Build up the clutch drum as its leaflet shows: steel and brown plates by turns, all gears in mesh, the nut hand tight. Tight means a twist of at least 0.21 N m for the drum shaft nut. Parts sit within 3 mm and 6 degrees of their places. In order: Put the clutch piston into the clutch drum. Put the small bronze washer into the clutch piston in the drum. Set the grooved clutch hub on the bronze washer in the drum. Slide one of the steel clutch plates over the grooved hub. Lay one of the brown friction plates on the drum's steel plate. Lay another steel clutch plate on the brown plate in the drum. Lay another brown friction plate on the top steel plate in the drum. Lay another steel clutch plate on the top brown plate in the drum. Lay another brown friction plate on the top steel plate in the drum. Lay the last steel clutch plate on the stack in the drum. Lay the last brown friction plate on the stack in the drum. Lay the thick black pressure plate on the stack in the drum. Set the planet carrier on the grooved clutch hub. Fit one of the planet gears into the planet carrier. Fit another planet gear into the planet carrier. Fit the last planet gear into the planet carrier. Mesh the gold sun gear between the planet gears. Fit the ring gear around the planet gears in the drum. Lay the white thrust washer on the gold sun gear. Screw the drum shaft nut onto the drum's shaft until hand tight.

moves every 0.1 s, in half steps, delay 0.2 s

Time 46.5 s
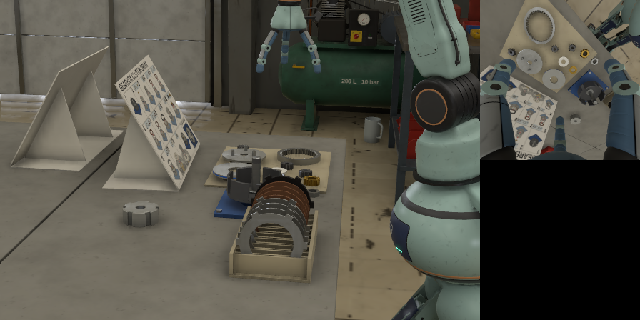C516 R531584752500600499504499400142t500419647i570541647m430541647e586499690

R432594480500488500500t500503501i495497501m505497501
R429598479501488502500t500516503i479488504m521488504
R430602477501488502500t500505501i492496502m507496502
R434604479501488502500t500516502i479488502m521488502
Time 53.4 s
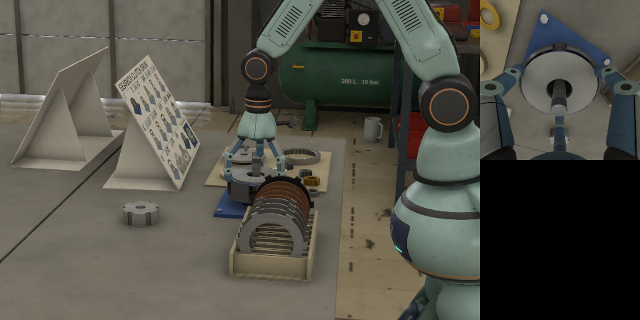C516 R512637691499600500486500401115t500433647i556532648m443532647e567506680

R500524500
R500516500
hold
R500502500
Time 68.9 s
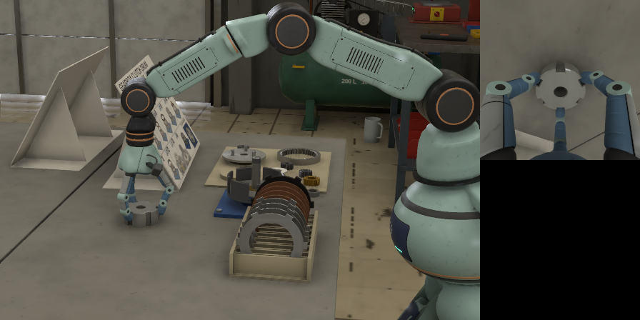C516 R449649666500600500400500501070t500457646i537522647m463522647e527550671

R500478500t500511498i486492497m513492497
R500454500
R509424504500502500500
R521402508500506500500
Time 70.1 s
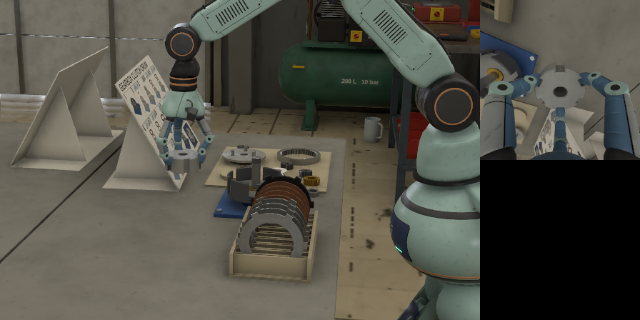C516 R474620676499600500404499527064t500461647i535520647m466520646e551517675

R603480539499530498500
R603490539501530497500
R591496534501526497500
R573500528501522497500
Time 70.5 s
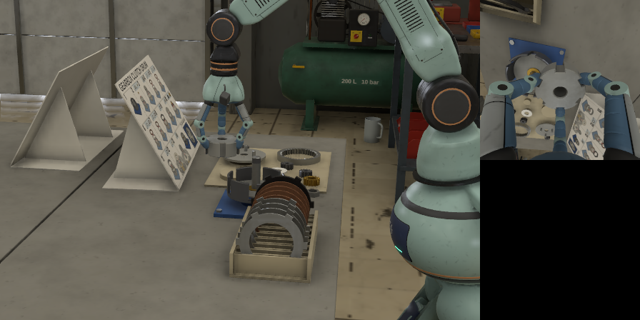C516 R496614685499600499412500548064t500461647i535520647m466520646e569505677

R545512517501514497500
R521522508
R507516503500502500500
hold
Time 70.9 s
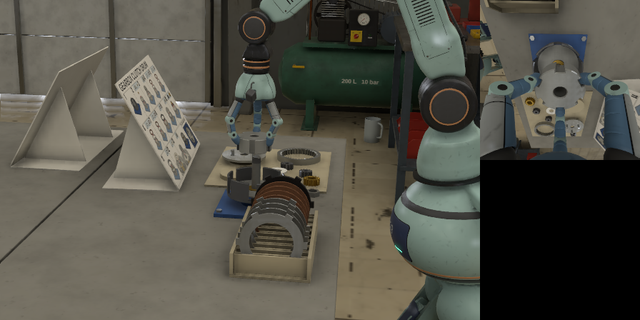C516 R512615691500600500421500562064t500461647i534520647m466520646e580500678

hold
hold
hold
hold
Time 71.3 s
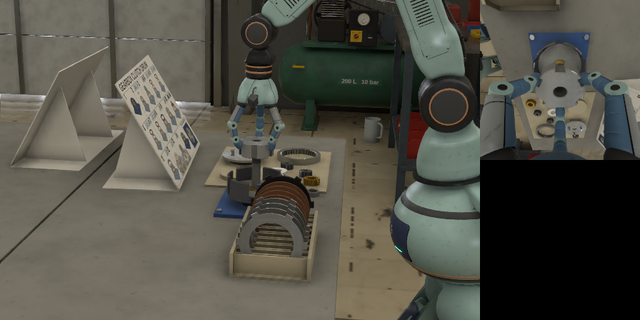C516 R513617691500600500422500562064t500461647i534520647m466520646e579500678

R502502499
R502506499502500499500
R502508499
R500510500
R501510502
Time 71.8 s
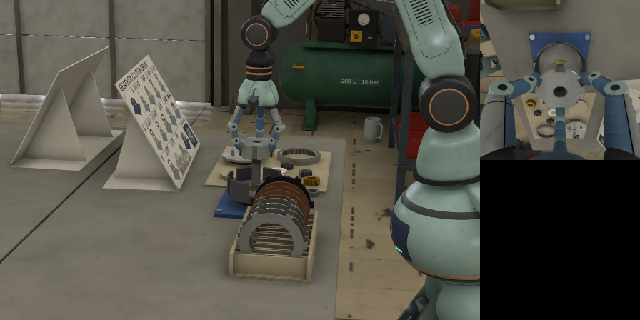C516 R513618691500600500422500562064t500461647i534520647m466520646e578500678

R501508502
hold
hold
hold
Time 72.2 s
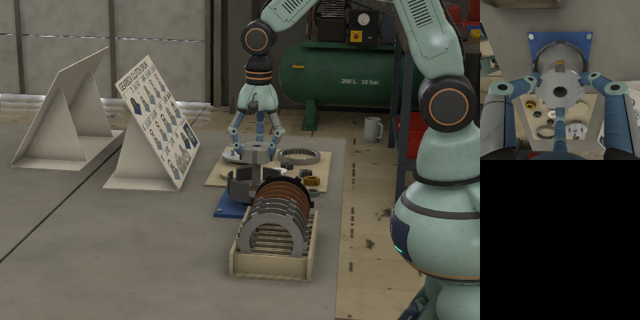C516 R513620691500600500422500562064t500461647i535520647m466520646e577501678

R500514500
R502532499
R502542499
R502546499
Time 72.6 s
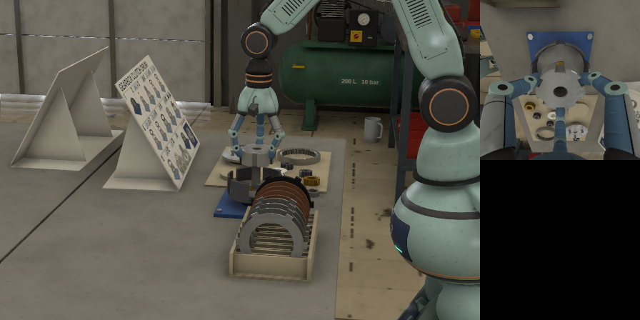C516 R513623691500600500422500562064t500461647i535520647m466520646e576501678

R502546499
R502542499
R503532501
R503520501
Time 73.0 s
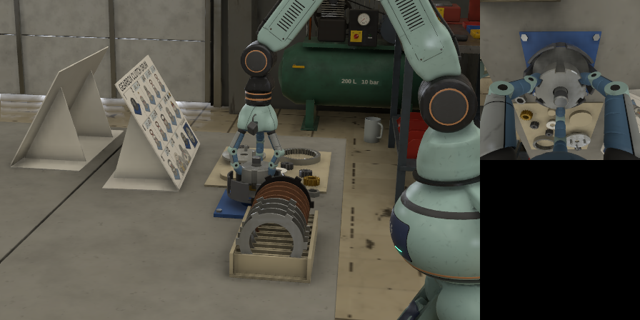C516 R513633691500600500422500562064t500461647i535520647m466521646e569505680

R502510499
R502502499
hold
hold
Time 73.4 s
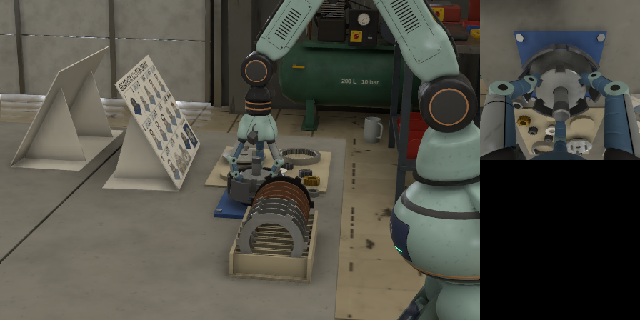C516 R513637691500600500422500562064t500461647i535520647m466521646e566507680

R502500499t500505499i493496499m507496499
Rt500499500i500500501m501500500
Rt500498500i502501500m498501500
Rt500496500i503502500m496502500
Rt500488500i509505499m491504500
Rt500487500i510505500m489505500
Rt500491500i510504499m490504499
Rt500498500i503501500m497501500
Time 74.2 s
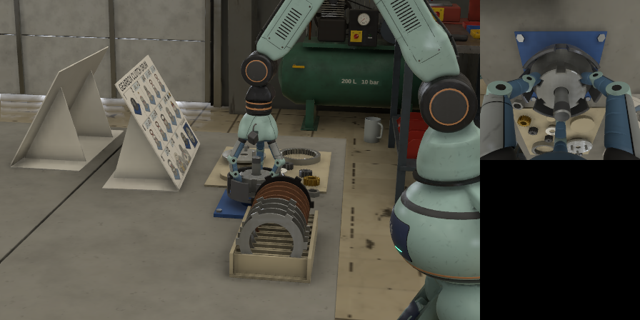C516 R513637691500600500422500562073t500456647i538523647m462524647e566507680

R498492501t500501500i499499500m501499500
R498476501t500502500
R500454500
R500432500
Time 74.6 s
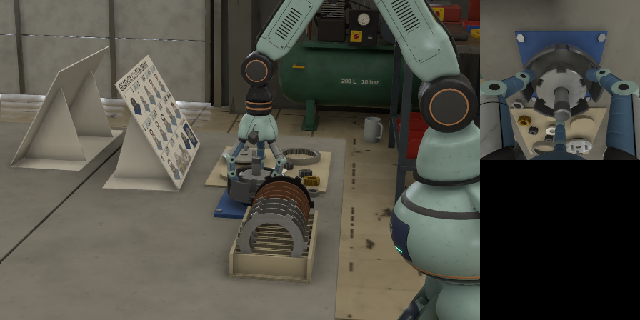C516 R513636691500600500422500562089t500448647i546526647m455527647e566507680

R500424500
R500432500
R498448501
R498464501
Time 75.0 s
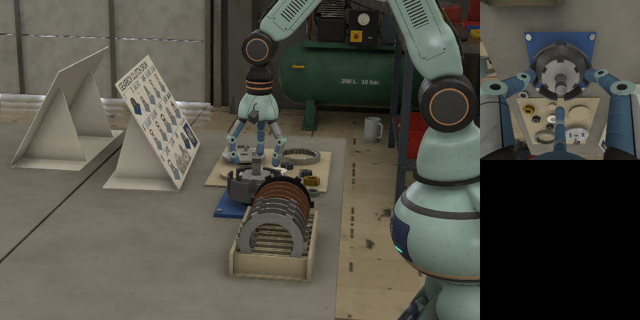C516 R513623691500600500422500562086t500449647i544525647m456526647e575502679

R500480500
R500490500
hold
hold
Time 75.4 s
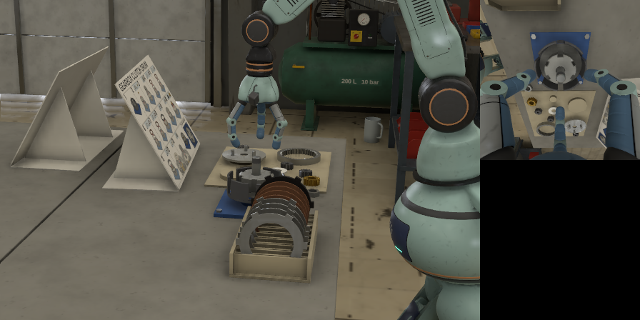C516 R513615691500600500422500562086t500449647i544525647m456526647e580500678

hold
B498498500
B491492500
B482483500
B475476500
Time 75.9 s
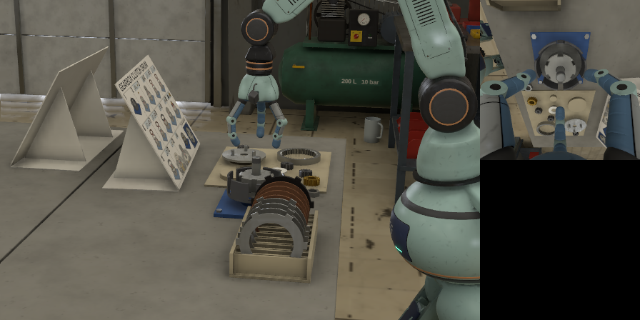C516 R513615691500600500422500562086t500449647i544525647m456526647e581500678

B471472500
B471472500
B475476500
B482482499
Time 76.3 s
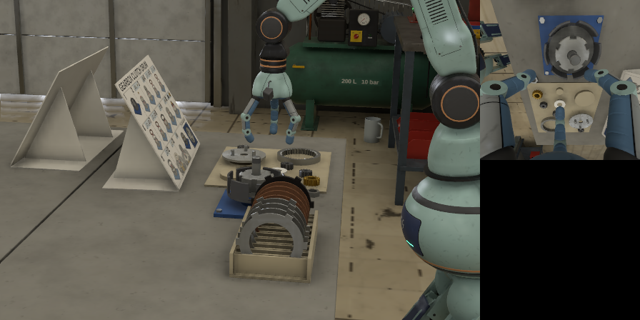C516 R523615701500600500422500562086t500449647i544525647m456526647e590500687

B491491499
hold
hold
hold
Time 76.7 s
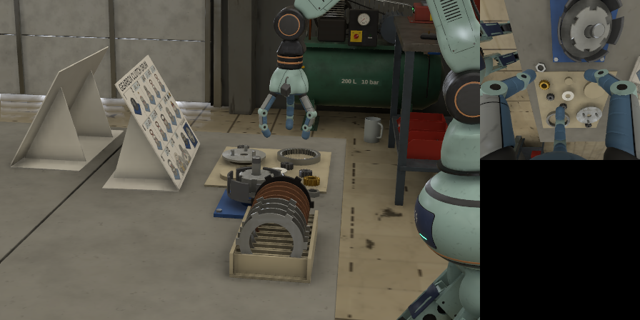C516 R531614710500600500422500563086t500449647i544525647m456526647e598500696

hold
hold
hold
hold
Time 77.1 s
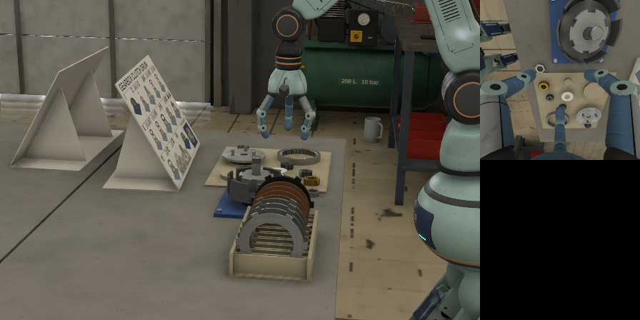C516 R530615709500600500422500563086t500449647i544525647m456526647e598500696

R497500479500506500500t500508500i493496500m507496500
R496500454500512500500t500512500i490494500m510494500
R491498419500522500500t500512500i490494500m510494500
R486498392498530501500t500512500i489494500m510494500
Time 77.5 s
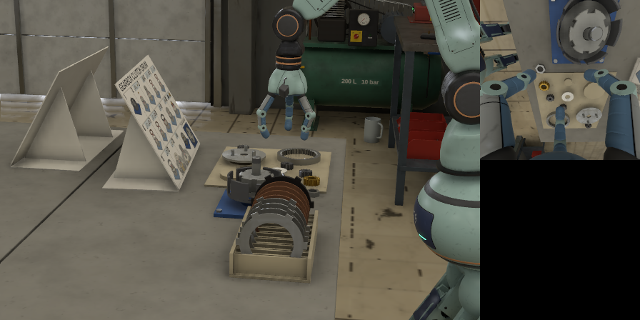C516 R530615708500600500423500564083t500451647i543525647m457525647e598500695

R482498373498534501500t500512500i489494500m511494500
R483498368498534501500t500512500i489494500m511494500
R483496368498536501500t500513500i489493500m511494500
R482498366498536501500t500513500i489493500m511493500
